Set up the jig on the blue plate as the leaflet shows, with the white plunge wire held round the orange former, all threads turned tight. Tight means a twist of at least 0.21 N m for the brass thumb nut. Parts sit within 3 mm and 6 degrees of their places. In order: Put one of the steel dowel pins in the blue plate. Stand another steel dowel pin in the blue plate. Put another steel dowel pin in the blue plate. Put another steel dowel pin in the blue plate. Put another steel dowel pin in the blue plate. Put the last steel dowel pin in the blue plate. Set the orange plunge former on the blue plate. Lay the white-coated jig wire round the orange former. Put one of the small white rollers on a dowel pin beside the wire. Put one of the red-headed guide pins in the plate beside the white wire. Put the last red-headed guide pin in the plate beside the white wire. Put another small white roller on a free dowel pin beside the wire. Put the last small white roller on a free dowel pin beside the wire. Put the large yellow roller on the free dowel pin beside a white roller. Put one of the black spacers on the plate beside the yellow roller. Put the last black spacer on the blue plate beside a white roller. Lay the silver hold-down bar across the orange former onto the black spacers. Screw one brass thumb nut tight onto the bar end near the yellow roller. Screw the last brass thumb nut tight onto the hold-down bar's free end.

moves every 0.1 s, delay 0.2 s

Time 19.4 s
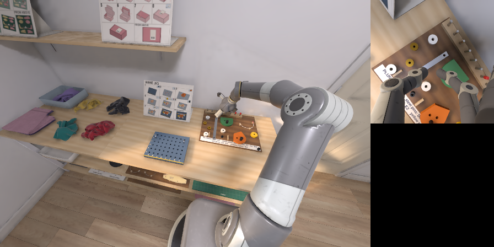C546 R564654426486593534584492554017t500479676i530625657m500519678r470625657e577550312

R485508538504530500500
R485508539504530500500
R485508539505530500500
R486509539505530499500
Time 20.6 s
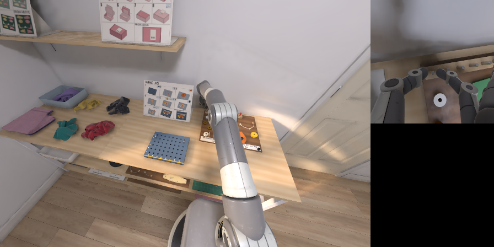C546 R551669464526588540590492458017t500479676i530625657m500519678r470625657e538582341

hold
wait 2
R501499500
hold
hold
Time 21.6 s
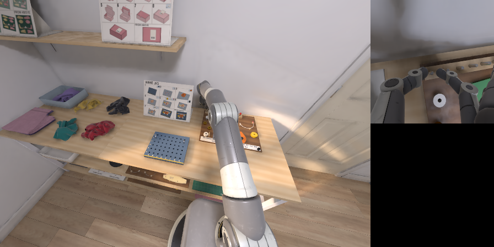C546 R551670463526588540590492458017t500479676i530625657m500519678r470625657e538582341

R500509500499501500500
R500508500
R500505500500500500500t500504500m500495500
Rt500505500
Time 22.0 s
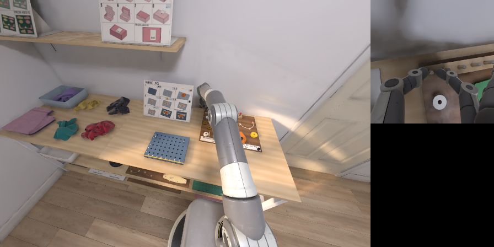C546 R551674463526588539590492457017t500479676i530625657m500519678r470625657e538584342

Rt500505500m500494500
Rt500505500m500494500
Rt500502500m500494500
Rt500503499i500499501m500495498r500499501
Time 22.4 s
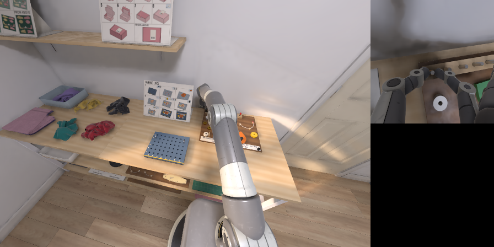C546 R551674463526588539590492457008t500483676i530625657m500514679r470625657e538584342

Rt500506497i500495504m500490495r500495504
Rt500510495i500493506m500486492r500493506
Ri500493506m500486493r500493506
Rt500510496i500492506m500485494r500492506
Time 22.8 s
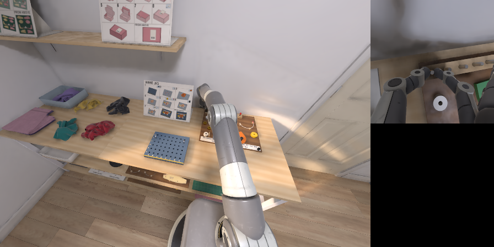C546 R551674463526588539590492457005t500484676i530620661m500512678r470620661e538584342

R500497500i500492506r500492506
R500486500i500492506r500492506
R499473498500499500500i500492505r500492505
R492469490500495500500
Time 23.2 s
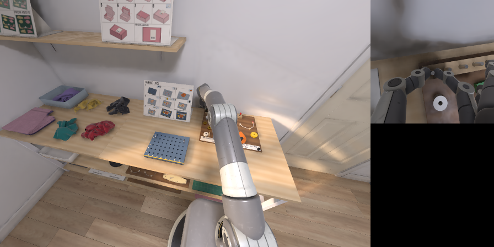C546 R551672463526588539590492457004t500485675i530612668m500512678r470612668e538583341

R484474480500490500500
R476483471500485500500i500494503r500495503e504454474
R471491464500482500500i500493503r500494503e507456472
R468497461499481500500e507461472
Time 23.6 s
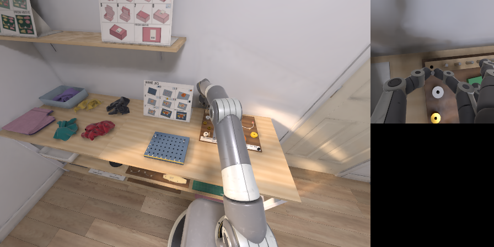C546 R546661457522588542594492468004t500485675i530605671m500512678r470605671e539567333

R467499460499480500500i500494503r500496502
R467500460499480500500i500496502r500496502
R467501460499480500500
R466501461499479501500
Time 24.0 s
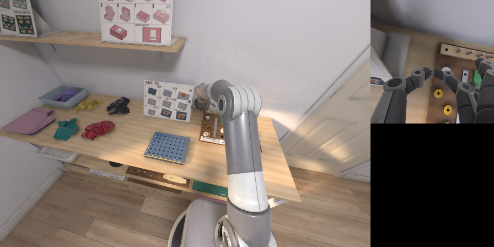C546 R531660440509588547600491497004t500485675i530597675m500512678r470599675e541551320

R465501462499479501500
R465500462499480500500
R464500463499480500500
R463501465499479501500
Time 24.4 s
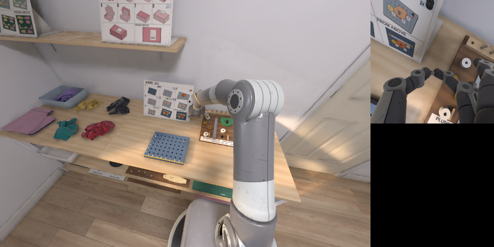C546 R513660421492588547594491532004t500485675i530595676m500512678r470596676e544543311

R463501466499479501500e517496493
R462501467499480501500e515498496
R460501468499480501500e513500498
R459501469499479500500e511502502
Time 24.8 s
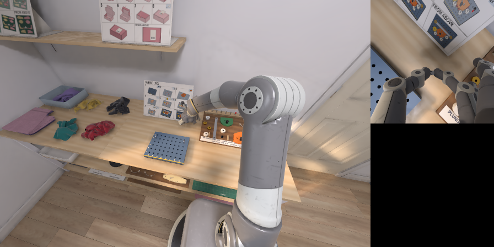C546 R496660405478588542580491560004t500485675i530595676m500512678r470596676e549539307

R460501469499479500500
R459501470499479501500
R458502471499480501500
R458502471499480501500
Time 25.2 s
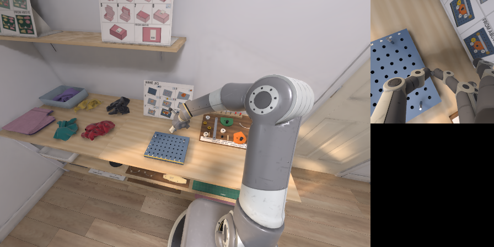C546 R480661392468588534560491580004t500485675i530595676m500512678r470596676e553540308

R458502470500479501500
R460503470500480500500
R463507472499482500500
R475516481499488501500
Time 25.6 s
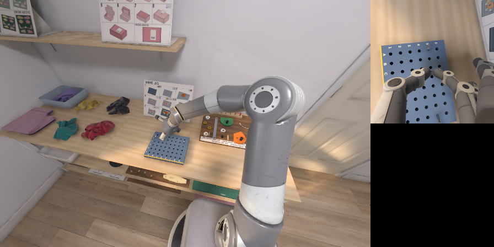C546 R459662377458588521528491595004t500485675i530595676m500512678r470596676e552544313

R489523492500494501500
R498516497
R500505499
hold
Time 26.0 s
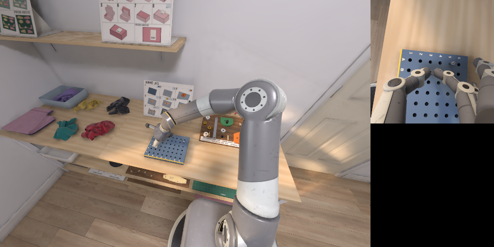C546 R452669371455588515516492598004t500485675i530595676m500512678r470596676e549549318

hold
hold
R500500500
hold
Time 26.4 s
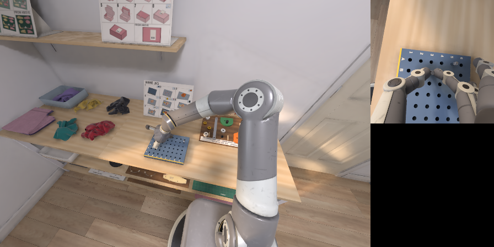C546 R452669372455588515517492598004t500485675i530595676m500512678r470596676e550549318

R500500501
hold
R500500500
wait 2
R501500499
R502500498
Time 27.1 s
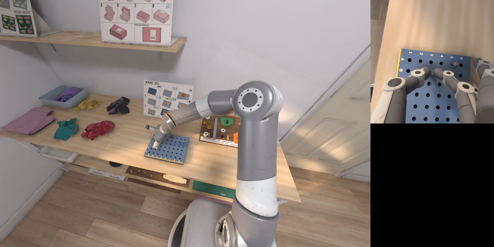C546 R452669372455588515517492598004t500485675i530595676m500512678r470596676e549549318

R501500499
R500501500
R500503500
R500504500
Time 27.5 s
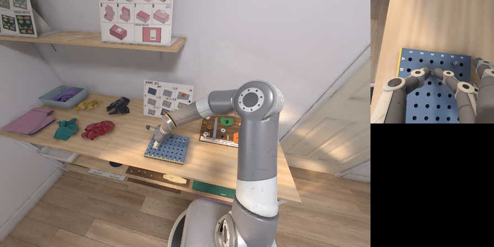C546 R452670371455588515517492598004t500485675i530595676m500512678r470596676e550549318

R500506499
R500508499
R500509500
R500508500
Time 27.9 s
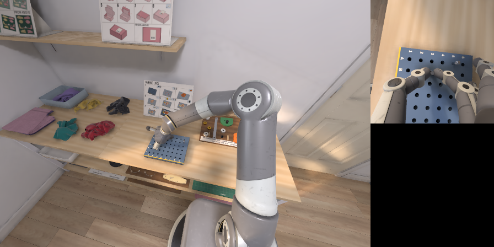C546 R452672371455588515517492598004t500485675i530595676m500512678r470596676e549550319

R500505500
hold
hold
hold
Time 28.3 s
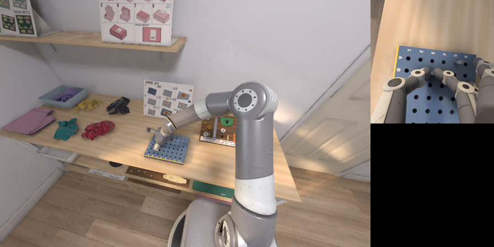C546 R452675371455588515517492598004t500485675i530595676m500512678r470596676e548551320

Rt500504499m500492497
Rt500501500m500499500
Rt500499500m500501500
Rt500497500m500503500
Rt500496499m500503499
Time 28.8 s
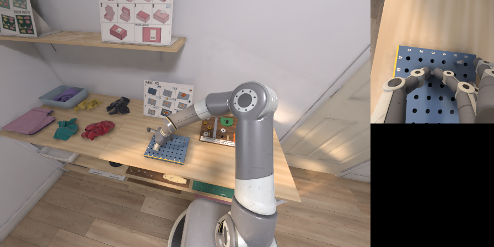C546 R452675371455588515517492598008t500483676i530595676m500514679r470596676e548551320

Rt500496499m500503499
Rt500498500i500510495m500504500r500509495
Ri500517491r500517490
Ri500517490r500518489
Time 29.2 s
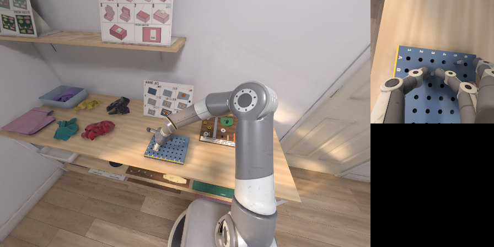C546 R452675371455588515517492598015t500480675i530600674m500518678r470601674e548551320

Rt500499500i500516489r500516489
R501492500i500513490r500512490
R502479501i500510492r500509493e511494493
R508472506500504500500
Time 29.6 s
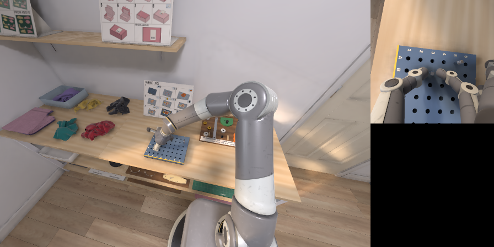C546 R453672371455588515517492598017t500479675i530620661m500519678r470620660e549550320

R520475516499510500500r500503498
R529482524499515500500i500502499
R536491529500519500500
R539496532500520500500
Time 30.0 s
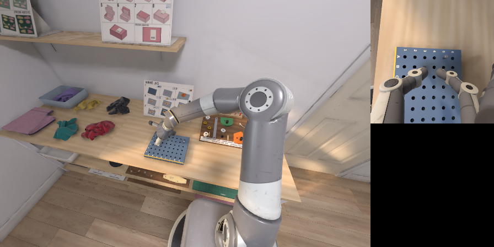C546 R461663378458588521530492595017t500479675i530624657m500519678r470624657e553545313

R540498533500521500500
R541499534501521500500i500501499
R540500533501521500500
R540500533500521499500
